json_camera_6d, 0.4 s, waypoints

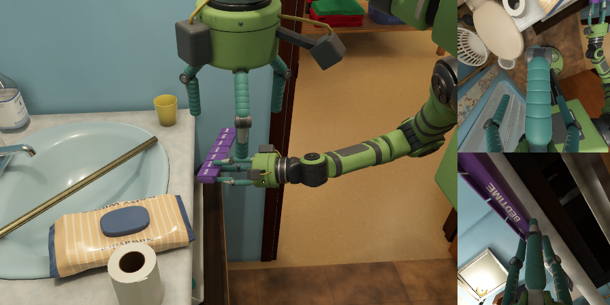R -21 45 973, -95 2 33, 20 81 54, 35. L 11 -32 462, 1 78 62, -6 -62 78, 102. Camera 1439, -1 -78 -62
{"right": {"position": [-0.021, 0.045, 0.973], "rotation": [0.254, -0.579, 0.775, 0.205, 0.815, 0.542], "gripper": 0.035}, "left": {"position": [0.011, -0.032, 0.462], "rotation": [-0.998, 0.044, -0.039, -0.058, -0.623, 0.780], "gripper": 0.102}}

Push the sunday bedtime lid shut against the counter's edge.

{"right": {"position": [-0.060, 0.044, 0.937], "rotation": [-0.006, -0.631, 0.775, 0.042, 0.775, 0.631], "gripper": 0.025}, "left": {"position": [0.010, -0.032, 0.462], "rotation": [-0.998, 0.044, -0.039, -0.058, -0.623, 0.780], "gripper": 0.102}}
